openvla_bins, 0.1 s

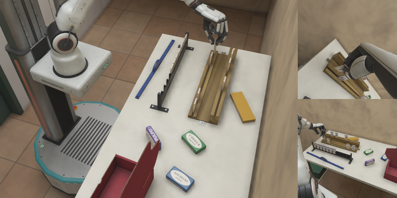R 330 -288 1578, 12 89 44, 94 4 -35, 2, tips 22 54 176, 33 76 178, 9 77 177, -14 57 86, -30 57 78. Base. Camera 1118, -2 -66 -75

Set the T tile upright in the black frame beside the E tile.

126 127 124 124 134 118 0 128 128 128 128 128 128 128 128 128 128 128 128 128 128 128 128 128 128
